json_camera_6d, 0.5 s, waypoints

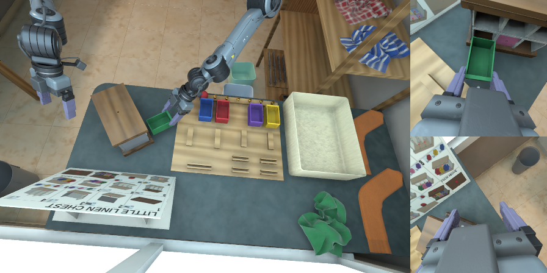R -477 -95 628, -29 71 64, -87 -47 13, 94. L -151 -84 813, -60 58 55, -51 -81 30, 57. Base. Camera 796, 7 -38 -92
{"right": {"position": [-0.477, -0.095, 0.628], "rotation": [-0.394, 0.518, -0.759, -0.872, -0.473, 0.130], "gripper": 0.094}, "left": {"position": [-0.151, -0.084, 0.813], "rotation": [-0.616, 0.098, -0.781, -0.507, -0.808, 0.299], "gripper": 0.057}, "base": [0.000, 0.000, 0.000]}

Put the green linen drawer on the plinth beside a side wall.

{"right": {"position": [-0.477, -0.096, 0.628], "rotation": [-0.395, 0.519, -0.758, -0.872, -0.472, 0.131], "gripper": 0.094}, "left": {"position": [-0.164, -0.077, 0.814], "rotation": [-0.617, 0.099, -0.781, -0.504, -0.811, 0.296], "gripper": 0.055}, "base": [0.000, 0.000, 0.000]}
